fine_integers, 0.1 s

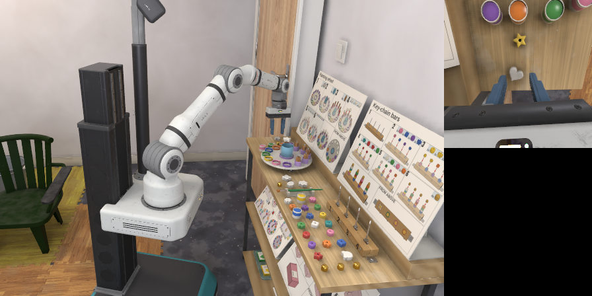R 459 574 42, 3 -10 -99, -93 -37 1, 40. Base. Camera 473 -1038 655, -16 90 -41, 98 18 2
45869,57366,4186,25410,-17286,1307,3971,0,0,0

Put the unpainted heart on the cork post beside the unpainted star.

45952,57627,2584,25405,-17275,1304,3971,9,0,1
